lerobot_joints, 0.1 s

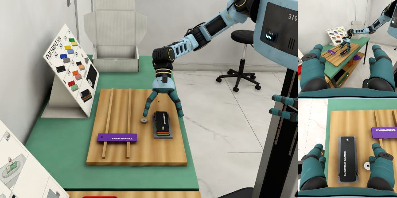R joints 24 42 -37 102 68 -62 56, 499 -122 82, 27 57 -78, 91 -42 0, 112, tips 18 -66 131, 19 66 131, -19 66 131, -19 -66 131. L joints 5 118 -46 115 26 74 130, 354 279 315, 23 -97 -7, -97 -22 -7, 112, tips 19 66 131, 19 -66 131, -19 -66 131, -19 66 131. Torso joints 801. Base. Camera 1024 788 719, -40 -78 -48, -90 44 3
{"right_j1.pos": 23.8, "right_j2.pos": 41.8, "right_j3.pos": -36.5, "right_j4.pos": 102.1, "right_j5.pos": 67.6, "right_j6.pos": -62.5, "right_j7.pos": 56.2, "right_grip.pos": 100, "right_thumb_x.pos": 18.5, "right_thumb_y.pos": -65.6, "right_thumb_z.pos": 131.3, "right_index_x.pos": 18.6, "right_index_y.pos": 65.9, "right_index_z.pos": 131.0, "right_middle_x.pos": -18.6, "right_middle_y.pos": 65.7, "right_middle_z.pos": 131.2, "right_ring_x.pos": -18.6, "right_ring_y.pos": -66.0, "right_ring_z.pos": 130.7, "left_j1.pos": 5.5, "left_j2.pos": 117.8, "left_j3.pos": -45.7, "left_j4.pos": 115.1, "left_j5.pos": 25.9, "left_j6.pos": 73.6, "left_j7.pos": 129.8, "left_grip.pos": 100, "left_thumb_x.pos": 18.6, "left_thumb_y.pos": 66.1, "left_thumb_z.pos": 131.0, "left_index_x.pos": 18.6, "left_index_y.pos": -66.1, "left_index_z.pos": 131.0, "left_middle_x.pos": -18.6, "left_middle_y.pos": -66.1, "left_middle_z.pos": 131.0, "left_ring_x.pos": -18.6, "left_ring_y.pos": 66.2, "left_ring_z.pos": 131.0, "t1.pos": 801.4, "forward.pos": 0.0, "left.pos": 0.0, "turn_left.pos": 0.0}

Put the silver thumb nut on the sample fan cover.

{"right_j1.pos": 25.5, "right_j2.pos": 41.3, "right_j3.pos": -36.9, "right_j4.pos": 100.5, "right_j5.pos": 69.4, "right_j6.pos": -64.2, "right_j7.pos": 53.1, "right_grip.pos": 81, "right_thumb_x.pos": 18.5, "right_thumb_y.pos": -53.6, "right_thumb_z.pos": 131.3, "right_index_x.pos": 18.6, "right_index_y.pos": 53.7, "right_index_z.pos": 130.9, "right_middle_x.pos": -18.6, "right_middle_y.pos": 53.7, "right_middle_z.pos": 131.2, "right_ring_x.pos": -18.6, "right_ring_y.pos": -52.9, "right_ring_z.pos": 130.7, "left_j1.pos": 5.5, "left_j2.pos": 117.8, "left_j3.pos": -45.6, "left_j4.pos": 115.1, "left_j5.pos": 25.8, "left_j6.pos": 73.6, "left_j7.pos": 129.8, "left_grip.pos": 100, "left_thumb_x.pos": 18.6, "left_thumb_y.pos": 66.1, "left_thumb_z.pos": 131.0, "left_index_x.pos": 18.6, "left_index_y.pos": -66.2, "left_index_z.pos": 131.0, "left_middle_x.pos": -18.6, "left_middle_y.pos": -66.2, "left_middle_z.pos": 131.0, "left_ring_x.pos": -18.6, "left_ring_y.pos": 66.2, "left_ring_z.pos": 131.0, "t1.pos": 801.4, "forward.pos": -0.1, "left.pos": 0.0, "turn_left.pos": 0.0}
